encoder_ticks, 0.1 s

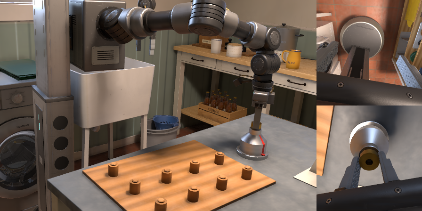R joints -42 106 22 83 -70 15 144, 393 -671 117, 0 0 -100, 76 65 0, 34. L joints 121 -3 -89 124 -71 25 -139, 316 -18 263, 0 0 -100, 0 -100 0, 110. Torso joints 716. Base. Camera -537 -1473 536, 52 80 -30, 85 -53 6
1571,3259,2293,2996,1252,2214,3691,34,3425,2013,1040,3457,1238,2334,472,110,716,0,0,2048

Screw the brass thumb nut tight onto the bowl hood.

1570,3260,2294,2996,1253,2215,3699,45,3425,2013,1040,3457,1238,2334,472,110,716,0,0,2048
